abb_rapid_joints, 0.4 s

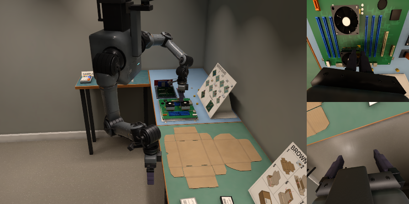R joints -3 -5 39 121 -5 -115 -48, 313 -447 99, 0 0 -100, 24 -97 0, 94. L joints 48 78 -76 125 -72 -22 141, 297 364 86, 0 0 -100, -14 99 0, 14. Torso joints 498. Base. Camera 578 -1293 897, -25 86 -45, 96 28 -1
T_ROB_R: MoveAbsJ [-2.9,-5.2,38.7,120.9,-5.3,-115.3,-48.0], vmax, fine, tool0;
T_ROB_R: g_MoveTo 94.0;
T_ROB_L: MoveAbsJ [48.3,77.8,-75.7,125.1,-72.2,-22.0,140.9], vmax, fine, tool0;
T_ROB_L: g_MoveTo 13.9;
Set_torso [498.4];
Set_base [0.0,0.0,0.0];

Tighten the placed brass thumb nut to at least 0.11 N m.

T_ROB_R: MoveAbsJ [-2.8,-5.1,38.7,121.1,-5.3,-115.6,-48.0], vmax, fine, tool0;
T_ROB_L: MoveAbsJ [52.8,78.2,-80.5,125.5,-71.4,-21.4,106.1], vmax, fine, tool0;
T_ROB_L: g_MoveTo 8.9;
Set_torso [496.3];
Set_base [0.1,0.0,0.0];
